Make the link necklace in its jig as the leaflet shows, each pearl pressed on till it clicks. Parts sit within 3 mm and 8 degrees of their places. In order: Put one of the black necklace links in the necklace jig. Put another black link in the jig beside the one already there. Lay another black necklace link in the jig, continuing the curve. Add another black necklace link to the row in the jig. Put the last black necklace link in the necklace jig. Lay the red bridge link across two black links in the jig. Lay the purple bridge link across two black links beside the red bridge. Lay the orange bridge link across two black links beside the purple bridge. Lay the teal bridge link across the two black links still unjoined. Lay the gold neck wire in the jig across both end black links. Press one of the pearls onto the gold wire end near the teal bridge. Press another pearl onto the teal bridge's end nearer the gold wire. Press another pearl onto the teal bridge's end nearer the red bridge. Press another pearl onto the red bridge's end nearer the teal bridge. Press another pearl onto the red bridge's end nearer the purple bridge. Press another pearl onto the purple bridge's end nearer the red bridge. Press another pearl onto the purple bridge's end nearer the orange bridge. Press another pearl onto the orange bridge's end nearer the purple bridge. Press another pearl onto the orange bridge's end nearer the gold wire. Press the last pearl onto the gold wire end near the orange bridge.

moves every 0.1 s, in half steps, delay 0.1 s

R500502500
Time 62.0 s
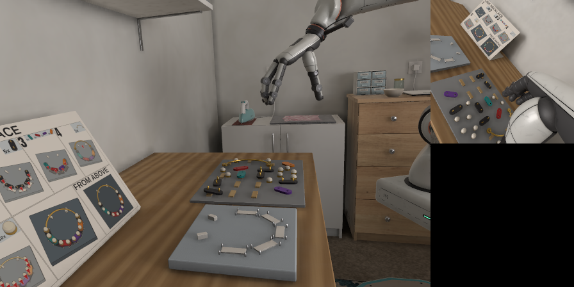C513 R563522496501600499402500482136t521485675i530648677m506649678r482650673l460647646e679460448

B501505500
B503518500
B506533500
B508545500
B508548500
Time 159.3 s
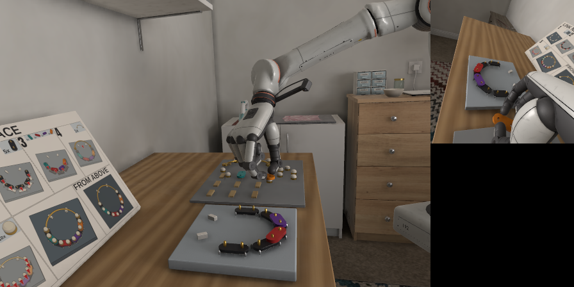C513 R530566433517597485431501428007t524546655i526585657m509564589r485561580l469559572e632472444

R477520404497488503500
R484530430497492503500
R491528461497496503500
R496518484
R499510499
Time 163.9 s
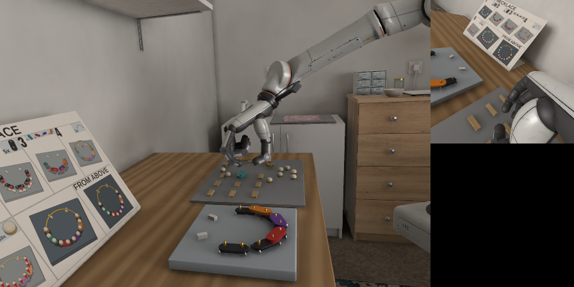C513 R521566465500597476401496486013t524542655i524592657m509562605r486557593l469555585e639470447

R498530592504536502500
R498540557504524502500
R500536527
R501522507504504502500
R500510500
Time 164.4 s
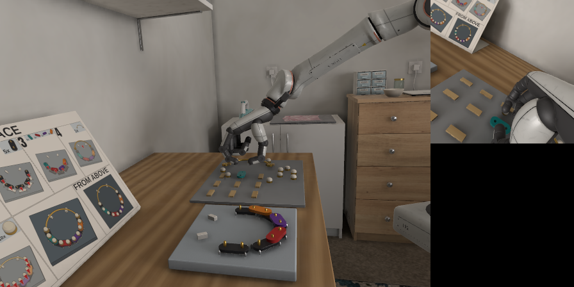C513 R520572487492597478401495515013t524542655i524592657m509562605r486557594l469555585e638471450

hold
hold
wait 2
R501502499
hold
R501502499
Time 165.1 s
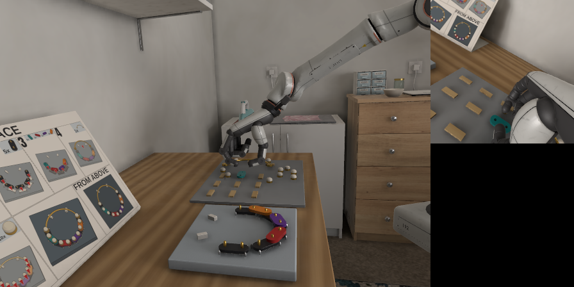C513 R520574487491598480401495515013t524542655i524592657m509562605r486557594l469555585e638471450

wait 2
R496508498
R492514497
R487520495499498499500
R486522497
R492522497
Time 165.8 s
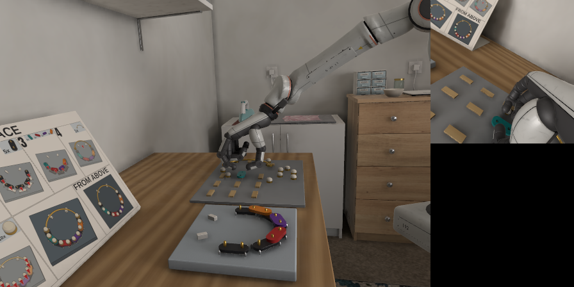C513 R518577486493598479401495514013t524542655i524592657m509562605r486557594l469555585e635471451

R499520499
R501516499
R503512500
hold
hold
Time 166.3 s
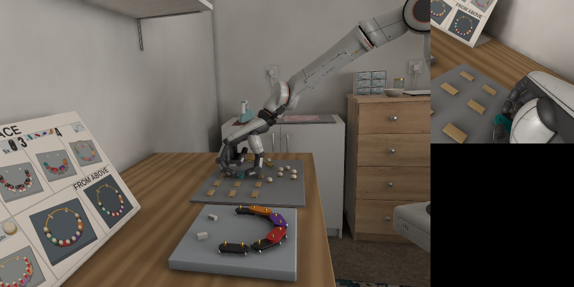C513 R517581486492598479401495514013t524542655i524592657m509562605r486557594l469555585e633472453

hold
Rt500505500i501494500
hold
Ri501494500
Rt500502500i500494500
Rt500499499i500498499
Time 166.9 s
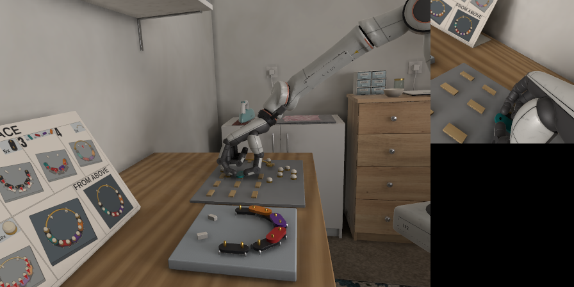C513 R517581486492598479401495514006t524546655i525586657m509562605r486557594l469555585e633472452

Rt500502497i500497497m500500498r500501497l501500498
Rt501505496i501495496m500500495r500500496l501501496
Rt501505498i501496498r500500496
Rt500503499i500498499m500500495r500500496l501501496
Rt500502500i500499500m500500496r500500496l501501497
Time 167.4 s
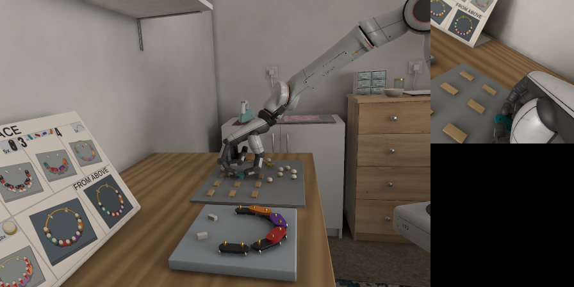C513 R517581486492598479401495514007t525545654i525585656m509562600r486557589l470556581e633472453

Rt500502499m500500496r500501496l500501497
Rt500503499i500497499m500500496r499501497l500501497
hold
Rr499502498l500500499
hold
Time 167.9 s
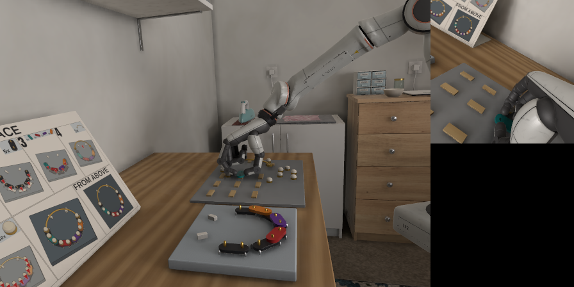C513 R517581486492598479401495514007t524545654i525585657m509562594r486558584l470558576e633472453

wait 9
Rt500502500i500498500
Rt501500500i500499500
Rt500499500i500501500
Rt500498500i500502500
Rt500497500i500504500m500500501r500500501
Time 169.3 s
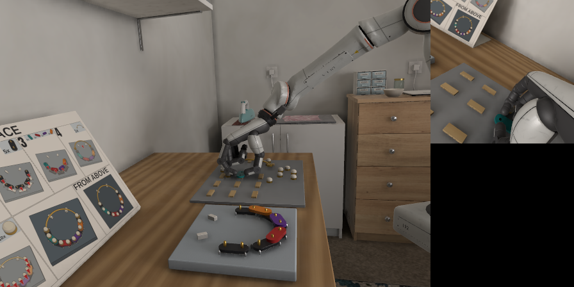C513 R517581486492598479401495514008t525545654i525585657m509562594r485560583l469558576e633472452

Rt500497500i499505500m500499506r500498504l501498503
Rm500500508r500497505l501498506
Rm499500508r500497505
Rm499500505r500499504l500500505
Rm500500503r500500503
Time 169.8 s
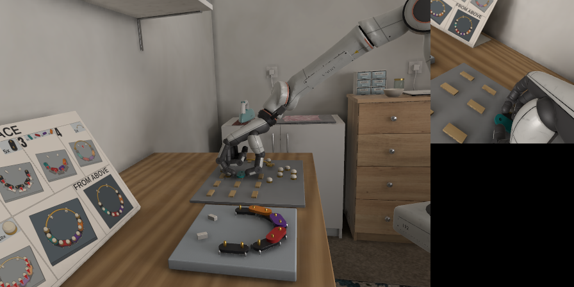C513 R517581486492598479401495514014t524541654i524591657m509561603r486556589l469556582e633472453

Rt500501500r500500502l501500502
R500500500m500501501r500501502
R500498500r500501502
Rm500500501
hold
hold
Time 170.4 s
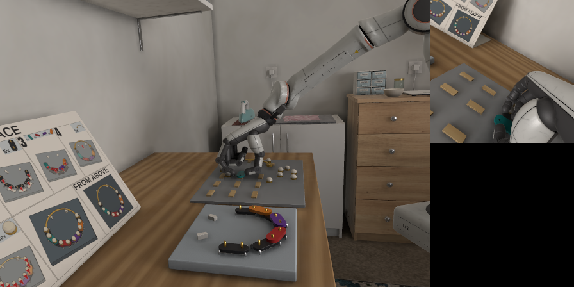C513 R517580486492598479401495514013t524542655i524591657m509561605r486557594l470556584e633472452

Rt500505500i501494499
Ri501494500
Ri501495500
Rt500502500i501495500
Rt500498500i500498499
Rt500501499i500497498m500500498r500500498l500500498
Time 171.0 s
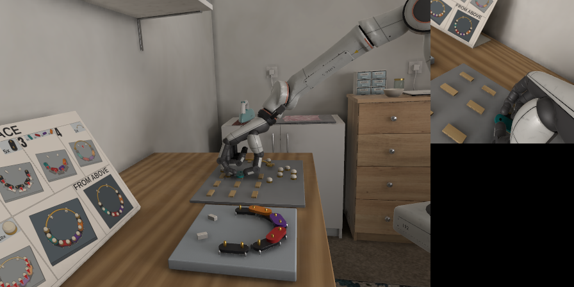C513 R517580486492598479401495514006t524546655i526585657m509561605r486557594l470556584e633472452

Rt501504497i501495497m500499495r500500496l501500496
Rt501505497r500500496
Rt501507497i501493497m500500495r500500496l501501496
Rm500500495r500500496l501501496
Rt501507498m500500496r500501496
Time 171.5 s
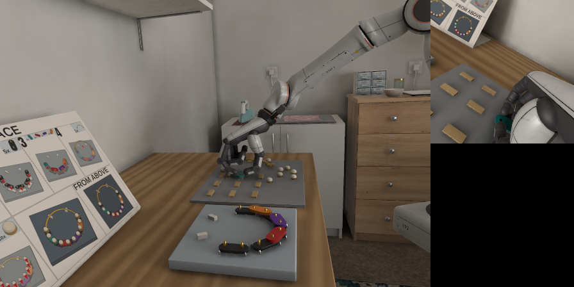C513 R517580486492598479401495514006t524545654i526584656m509561599r486557588l470556579e633472452

Rm500500496r500501496l500501497
Rm500500496r500501496l500501497
R501496499m500500496r500501496l500501497
R501490499m500501497l500501497
R502472490500496500500m500502498r499502498
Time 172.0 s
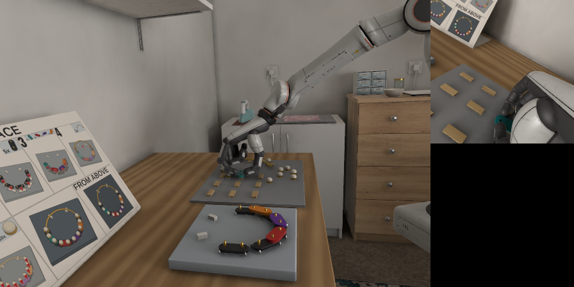C513 R517580486492598479401495514006t524545655i526584656m509561592r486558582l470558574e633472452

R501450475500488500500
R501440445501472499500m500502498r499502499l500501499
R500450412500456497500
R498466390499442499500
R497486377499436499500
